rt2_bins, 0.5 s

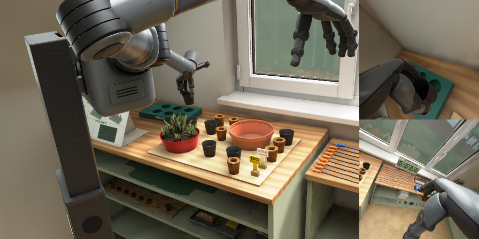R 383 -449 1324, 0 0 -100, 100 0 0, 96, tips 17 -13 122, 29 106 123, 6 107 125, -18 107 121. L 547 552 934, 0 -3 -100, 4 -100 3, 49, tips 17 -8 123, 26 -73 124, 6 -72 125, -13 -41 59. Base. Camera -189 -998 1520, 37 84 -39, 89 -44 -10

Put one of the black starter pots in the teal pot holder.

0 128 128 128 128 128 128 0 128 128 128 128 128 128 128 128 128 128 128 128 107 203 121 131 127 62 165 128 128 128 128 128 128 128 128 128 128 127 127 128 128 128
